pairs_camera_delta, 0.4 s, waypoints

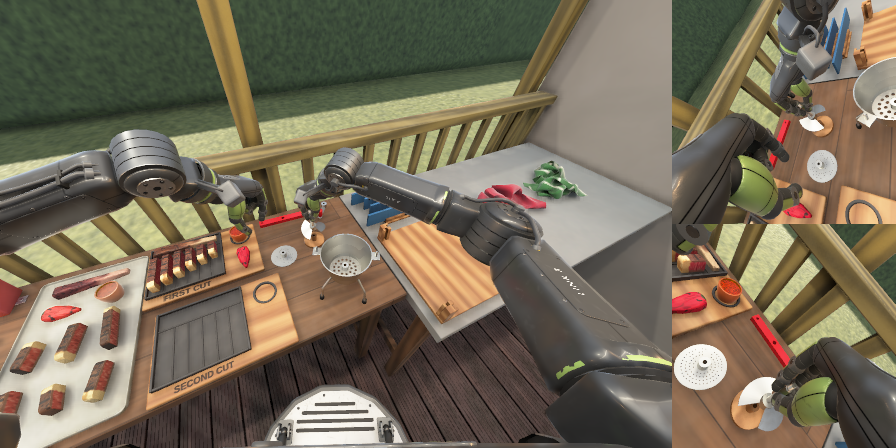R -69 -20 640, 0 69 72, -72 -50 48, 0, tips 15 43 124, 22 57 126, 3 50 122, -12 70 122, -28 72 109. L -174 -3 485, 0 69 72, -41 66 -63, 16, tips 15 -25 124, 15 -69 126, 6 -43 74, -10 -40 66, -21 -39 60. Base. Camera 559, 0 -69 -72

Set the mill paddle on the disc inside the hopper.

R: position x=+3 y=-7 z=-12 rotation rx=-0.1 ry=+0.4 rz=+0.7 thumb thumb_x=+0 thumb_y=+7 thumb_z=-3 index index_x=-1 index_y=-5 index_z=-2 middle middle_x=+1 middle_y=-2 middle_z=-1 ring ring_x=+0 ring_y=+0 ring_z=+0 little little_x=+0 little_y=+1 little_z=+0 | L: grip=-1 thumb thumb_x=+0 thumb_y=+0 thumb_z=+0 index index_x=+0 index_y=+0 index_z=+0 middle middle_x=+0 middle_y=+0 middle_z=+0 ring ring_x=+0 ring_y=+0 ring_z=+0 little little_x=+0 little_y=+0 little_z=+1
